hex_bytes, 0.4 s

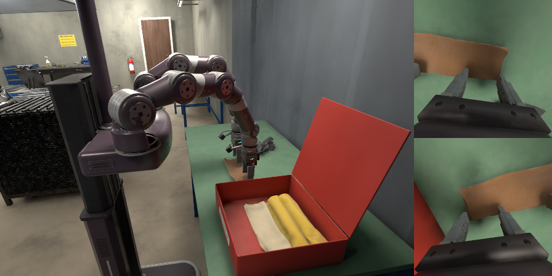R 164 593 924, -1 100 0, -12 0 99, 66. L 135 594 1098, -1 100 0, -12 0 99, 65. Base. Camera 631, -2 40 92, 100 4 0

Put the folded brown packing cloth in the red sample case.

90C78580080080080037C91187A7FD800800800378800800800
